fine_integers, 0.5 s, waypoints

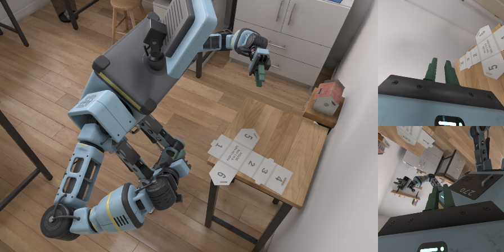R 348 -195 167, -22 89 -41, -68 -44 -59, 13. L 481 196 253, 43 -89 -11, -18 3 -98, 20. Base. Camera 629 -643 1006, -30 54 -79, 87 48 0
34803,-19497,16733,-19638,6319,7069,1294,48072,19590,25261,-6506,21041,-19464,2002,0,0,0

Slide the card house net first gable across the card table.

35054,-19693,13229,-14868,14205,12463,0,47692,13064,18282,-12608,24592,-20494,45,-4,-20,-1
